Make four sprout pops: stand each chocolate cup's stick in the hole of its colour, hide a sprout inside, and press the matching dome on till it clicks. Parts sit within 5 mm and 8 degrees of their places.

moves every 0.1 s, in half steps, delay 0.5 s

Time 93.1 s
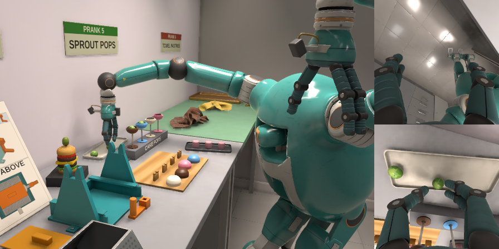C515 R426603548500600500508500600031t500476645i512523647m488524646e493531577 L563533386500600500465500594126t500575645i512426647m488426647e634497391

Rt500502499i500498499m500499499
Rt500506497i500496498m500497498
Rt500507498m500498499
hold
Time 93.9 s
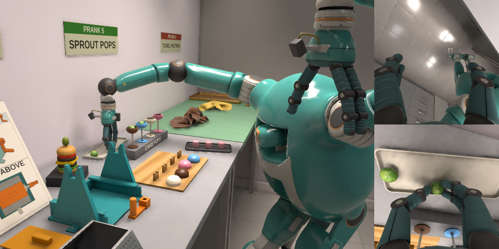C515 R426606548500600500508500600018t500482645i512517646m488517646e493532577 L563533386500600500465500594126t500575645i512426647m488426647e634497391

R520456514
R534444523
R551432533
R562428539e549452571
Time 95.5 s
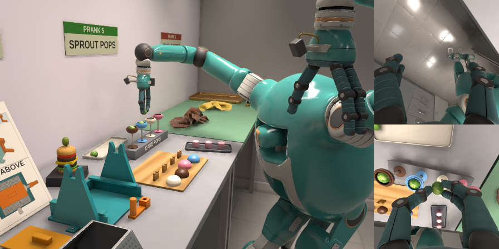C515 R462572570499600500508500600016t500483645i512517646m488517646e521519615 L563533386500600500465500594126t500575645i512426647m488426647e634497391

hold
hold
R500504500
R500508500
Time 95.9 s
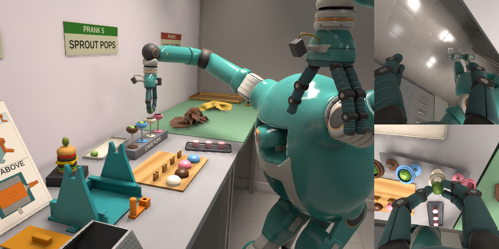C515 R464572572499600500508500600016t500483645i512517646m488517646e523520617 L563533386500600500465500594126t500575645i512426647m488426647e634497391

R500516500
R500522500
R500524500
R502520501
R500514500
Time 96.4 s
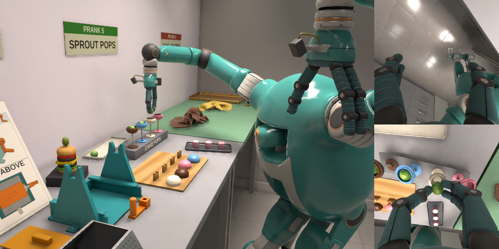C515 R465573572500600500508500600016t500483645i512517646m488517646e523521617 L563533386500600500465500594126t500575645i512426647m488426647e634497391

R500506500t500503499i500497499
R500502500t500501500i500499500m500499500
Rt500499500i500501500m500501500
Rt500498500i500502500m500502500
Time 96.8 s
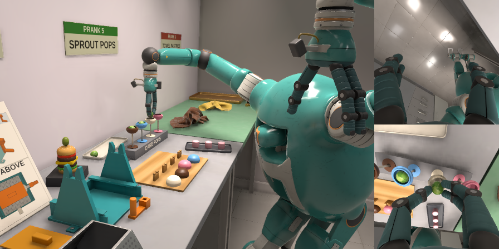C515 R465578572500600500508500600016t500483645i512517646m488517646e523521618 L563533386500600500465500594126t500575645i512426647m488426647e634497391

Rt500497500i500504500m500504500
Ri500503500m500503500
Rt500497500m500501500
hold
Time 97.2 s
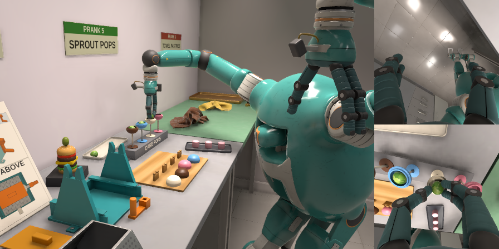C515 R465579572500600500508500600017t500483645i512517647m488517646e523522618 L563533386500600500465500594126t500575645i512426647m488426647e634497391

Rm500501500
hold
hold
hold
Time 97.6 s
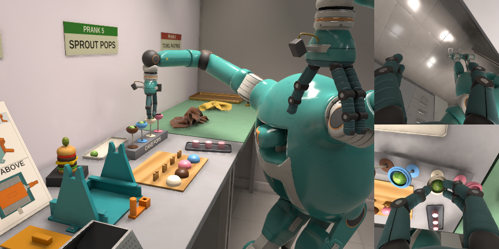C515 R465579572500600500508500600024t500480646i512520647m488520646e523522618 L563533386500600500465500594126t500575645i512426647m488426647e634497391

R500498500
R500494500
R495488497500502500500
R490482490500508500500t500497500i500503500m500502500
R481480480500516500500e483482479
R470484470498524500500
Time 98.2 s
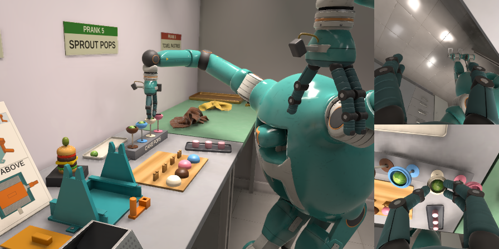C515 R465578572500600500508500600026t500478645i512521647m488521646e523522618 L563533386500600500465500594126t500575645i512426647m488426647e634497391

R460490460498530500500
R455500455498536500500
R452504452499538502500
R452506452499540502500
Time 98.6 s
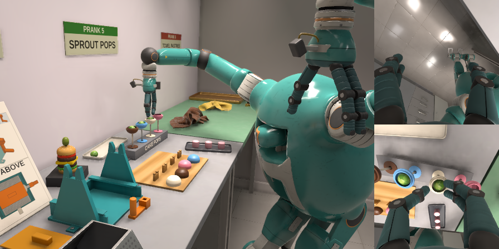C515 R463575570500600500514500599029t500476646i512523647m488523646e521520616 L563532386500600500465500594126t500575645i512426647m488426647e634497391

R452506454499540502500e465488447
R452510454499538502500e465492445
R452514454499538502500e467496444
R454518453497540503500
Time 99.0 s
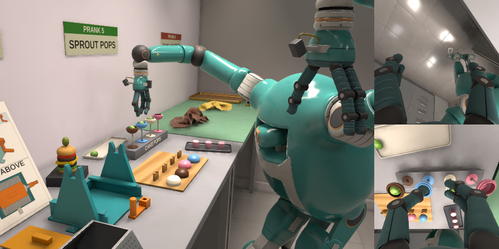C515 R453574561499600499538501592031t500475646i512524647m488523646e513517606 L563533386500600500465500594126t500575645i512426647m488426647e634497391

R455524455499540502500
R455526455499538502500
R455528455499538502500
R455528455499540502500
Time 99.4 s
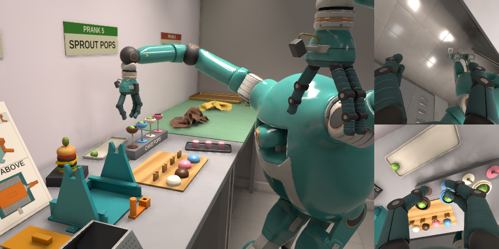C515 R443576551497600498563503577031t500475646i512524647m488523646e505515594 L563532386500600500465500594126t500575645i512426647m488426647e634497391

R457528455497538503500
R455528457497538503500
R458528458499534502500
R462528460498530500500
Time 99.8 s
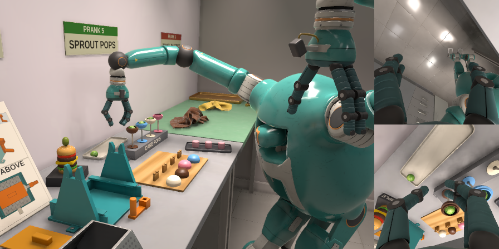C515 R431583540495600499585505552031t500475646i512524647m488523646e498517581 L563533386500600500465500594126t500575645i512426647m488426647e634497391

R468524466498522500500
R476518477500512502500
R485510487500506502500
hold
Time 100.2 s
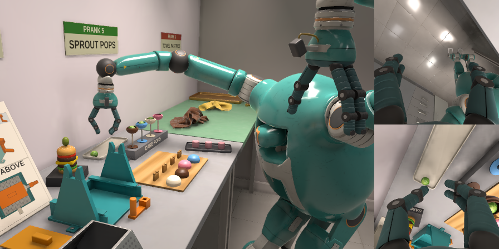C515 R423588532494600498595506530031t500475646i512524647m488523646e493523567 L563533386500600500465500594126t500575645i512426647m488426647e634497391

hold
R500500500
hold
hold
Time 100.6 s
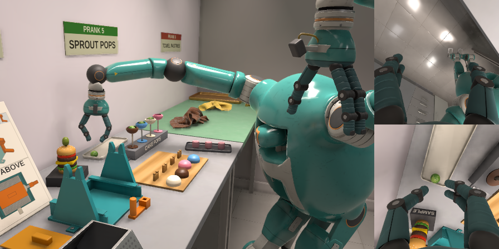C515 R418592526493600499598507519031t500475646i512524647m488523646e490530556 L563533386500600500465500594126t500575645i512426647m488426647e634497391

R498506500
R496514501
R494534501
R492548502
R494550501
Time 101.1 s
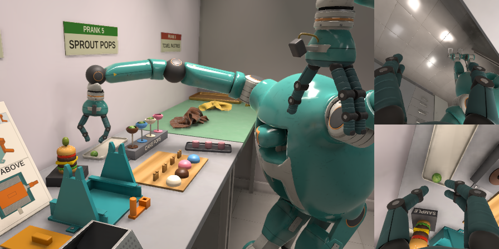C515 R417592526493600499598507519031t500475646i512524647m488523646e490530556 L563533386500600500465500594126t500575645i512426647m488426647e634497391

R496542499t500504500i500495500m500496500
R498528500t500505500m500495500
R500514500t500505500i500495500
Rt500505500i500495500m500495500
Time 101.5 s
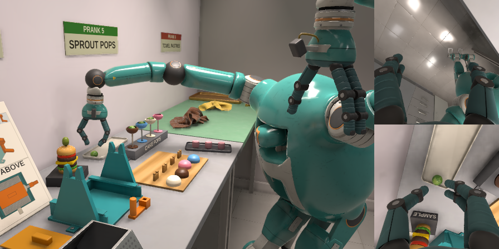C515 R416598527493600499598507519031t500475646i512524647m488523646e490534555 L563533386500600500465500594126t500575645i512426647m488426647e634497391

R500502500t500505500i500495500m500495500
Rt500505500i500494500m500495500
Rt500502499i500498499m500499499
Rt500505498i500496498m500497499
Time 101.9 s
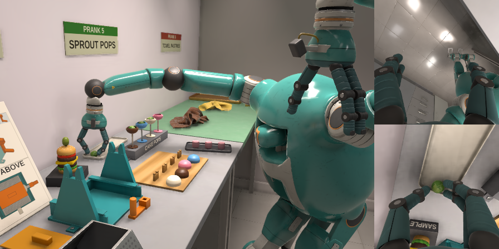C515 R416605527493600499598507519021t500480645i512519647m488519646e489538554 L563533386500600500465500594126t500575645i512426647m488426647e634497391

Rt500506497
Rt500506498i500495499m500496499
R500498500
R500496500i500495498
R501488504i500495498
R506478509
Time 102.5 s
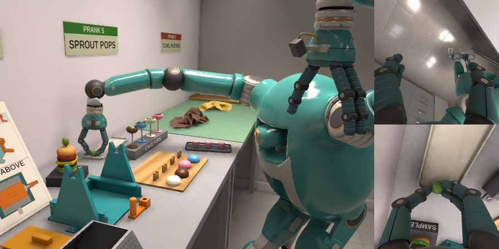C515 R416605527493600499598507519017t500483645i512516647m488516647e489538554 L563533386500600500465500594126t500575645i512426647m488426647e634497391

R517466521
R528456533
R542448550500500498500e520436577
R553446562501500496500
